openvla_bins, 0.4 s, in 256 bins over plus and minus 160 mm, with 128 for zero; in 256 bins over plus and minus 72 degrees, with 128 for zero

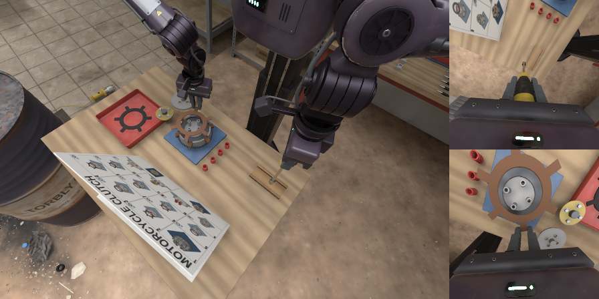R -104 -165 753, -5 47 88, -98 -19 5, 13. L 142 18 448, -3 47 88, 35 -82 45, 29. Base. Camera 1539, 4 -47 -88

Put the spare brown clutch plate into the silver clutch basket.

131 137 147 128 127 128 0 128 128 128 128 128 128 1 128 128 128
